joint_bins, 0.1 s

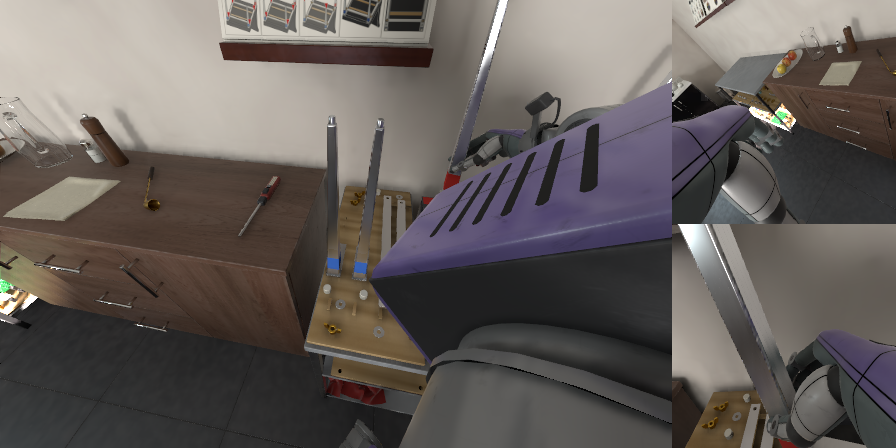R joints -23 31 88 121 71 -68 55, 239 -594 253, 63 20 -75, 30 -95 0, 21, tips 14 28 124, 24 64 125, 7 65 126, -10 43 56. L joints 28 125 36 76 118 -89 8, 435 407 580, 0 0 -100, -100 0 0, 96, tips 15 12 123, 21 -106 124, 4 -106 125, -13 -107 122. Torso joints 382. Base. Head -50 45. Camera 154 -62 520, 45 -54 -71, -77 -64 0

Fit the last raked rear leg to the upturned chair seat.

128 129 127 132 109 122 151 17 128 128 128 128 128 128 128 128 128 128 128 128 128 128 128 128 128 128 128 255 128 128 128 128 128 128 128 128 128 128 128 128 128 128 128 128 128 128
